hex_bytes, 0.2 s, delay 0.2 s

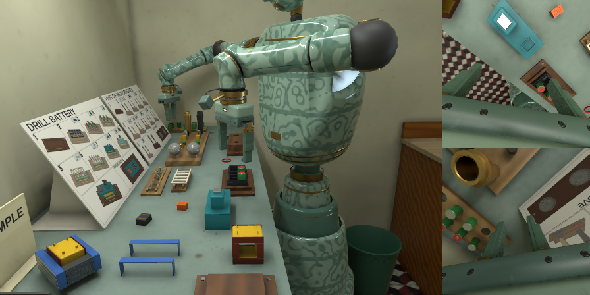R -257 296 1540, 1 100 0, -54 0 -84, 35. L 25 238 760, 0 100 0, -47 0 88, 110. Base. Camera 1198, -1 29 96, 100 3 0

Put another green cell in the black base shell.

6776A1819800800800AE7800800800800800800000800800800
